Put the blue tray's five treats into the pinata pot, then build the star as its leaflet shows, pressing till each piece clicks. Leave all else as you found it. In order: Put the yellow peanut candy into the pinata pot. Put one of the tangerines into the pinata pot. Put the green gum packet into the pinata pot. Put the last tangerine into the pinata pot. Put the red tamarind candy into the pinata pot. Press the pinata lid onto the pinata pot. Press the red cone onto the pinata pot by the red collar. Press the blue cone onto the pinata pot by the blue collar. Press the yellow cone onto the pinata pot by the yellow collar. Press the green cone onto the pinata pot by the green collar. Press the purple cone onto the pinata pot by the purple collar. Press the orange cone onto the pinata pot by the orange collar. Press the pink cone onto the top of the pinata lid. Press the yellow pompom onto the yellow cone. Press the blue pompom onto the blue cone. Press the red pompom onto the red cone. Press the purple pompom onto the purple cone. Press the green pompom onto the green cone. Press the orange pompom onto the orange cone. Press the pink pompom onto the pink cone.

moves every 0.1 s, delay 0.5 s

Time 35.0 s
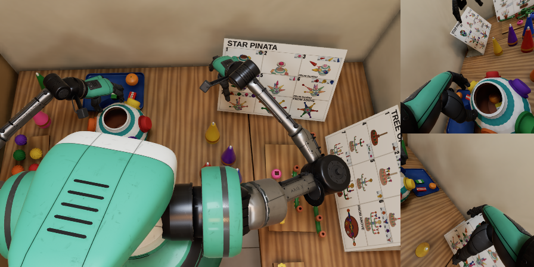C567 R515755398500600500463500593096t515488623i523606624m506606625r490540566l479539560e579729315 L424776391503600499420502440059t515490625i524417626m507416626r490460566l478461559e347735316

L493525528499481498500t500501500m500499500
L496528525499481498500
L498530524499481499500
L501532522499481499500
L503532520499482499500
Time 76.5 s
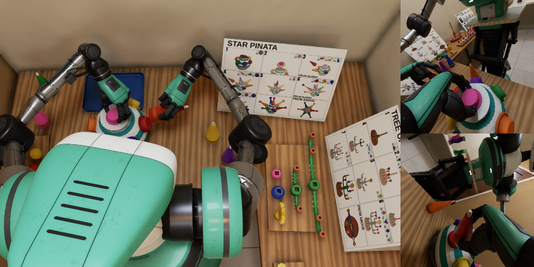C567 R469782386438575478487463408038t515518624i524571626m506572625r490543556l478542551e535742348 L429778382483595474416500555040t517481624i525426625m507427624r490457556l478459551e371732343

R492516493500501502500
R489511497
R489508499
hold
R497501501
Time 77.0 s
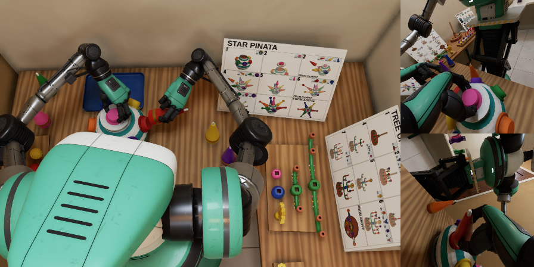C567 R468785384437574479487463408038t515518624i524571626m506572625r490543556l478542551e535744347 L429778382483595474416500555040t517481624i525426625m507427624r490457556l478459551e371732343

hold
hold
R497502501
R494503501
R492504501
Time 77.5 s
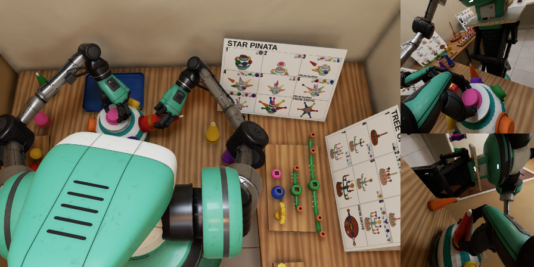C567 R464791382435573479487462408038t515518624i524571626m506572625r490543556l478542551e533746345 L429778382483595474416500555040t517481624i525426625m507427624r490457556l478459551e371732343

R492504501
R492504501
R492504501
R490504500t501521496i498488497m500490497
R489505500t501524495i498486496m500489497
R489505500500500500500t501526494i498485496m500488496
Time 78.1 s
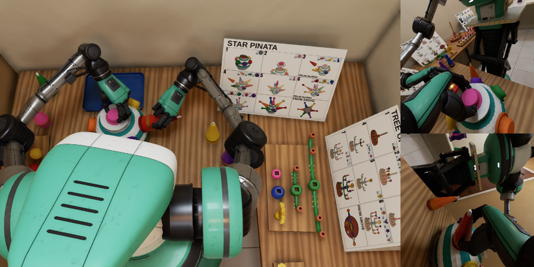C567 R462791382435573479487462408038t515518624i524571626m506572625r490543556l478542551e531747346 L429778382483595474416500555040t517481624i525426625m507427624r490457556l478459551e371732343

Rt501527494i498486497m499488497
hold
hold
R495503500 L498503501
R498501500t500521496i498490498m499491498 L498498501t500479496i498509499m499508499
